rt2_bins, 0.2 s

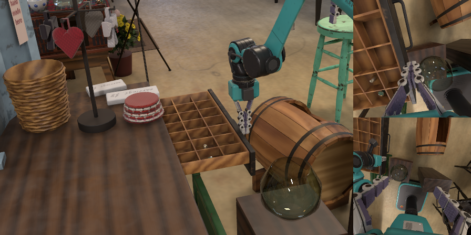R 600 120 882, 0 0 -100, 0 -100 0, 116. L 608 326 581, 0 -1 -100, 0 -100 1, 0. Camera -592 728 1285, 88 -14 -46, -20 -98 -9

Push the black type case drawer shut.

0 128 128 128 128 128 128 0 128 159 128 128 128 128 255
